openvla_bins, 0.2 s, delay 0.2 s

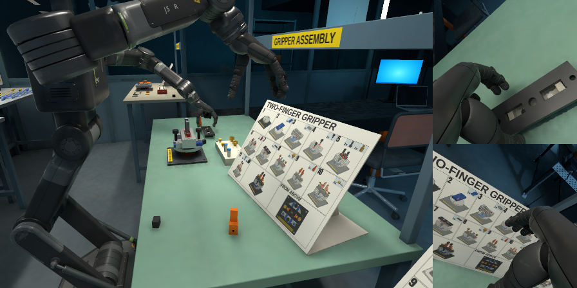R 93 -122 604, 0 94 35, 98 -7 19, 96, tips 15 -12 123, 21 106 124, 4 106 125, -13 107 122, -28 104 102. L -55 -107 1367, 0 94 35, -98 7 -18, 69, tips 15 -5 124, 23 -89 125, 6 -89 125, -10 -40 66, -21 -39 59. Base. Camera 429, 0 -94 -35

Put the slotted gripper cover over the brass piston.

128 128 128 128 128 128 255 128 128 128 128 128 128 128 128 128 128 128 128 128 128 128 128 135 130 129 128 129 183 128 128 128 128 128 128 128 128 128 128 128 128 128 128 128 128 128 128
